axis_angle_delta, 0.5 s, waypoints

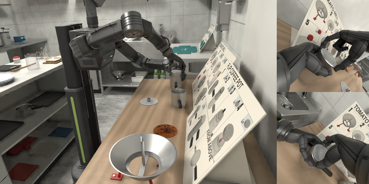R 539 34 108, 0 0 -100, 98 21 0, 58, tips 11 3 105, 20 74 105, 5 74 105, -8 34 55, -17 33 50. L 539 30 82, -17 -98 -8, -98 17 7, 58, tips 13 -3 104, 18 -71 105, 3 -76 105, -10 -77 102, -22 -77 91. Base. Camera 612 -1159 461, -24 90 -38, 97 23 -6

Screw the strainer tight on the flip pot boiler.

right position: 0.1 0.0 0.0; rotation: -0.03 0.00 -1.00 12.9; gripper: 4.1; thumb: 0.6 4.0 -0.8; index: -0.1 -2.1 -0.2; middle: -0.1 -2.1 -0.5; ring: 0.0 0.0 -0.4; little: 0.0 0.0 -0.4
left position: 0.1 0.0 0.0; rotation: -0.18 0.96 0.19 0.2; gripper: 4.3; thumb: -0.1 -3.1 -0.5; index: -0.1 1.5 -0.2; middle: 0.0 0.8 -0.1; ring: 0.0 0.5 0.0; little: -0.1 0.1 0.0
base: 0.0 0.0 0.0
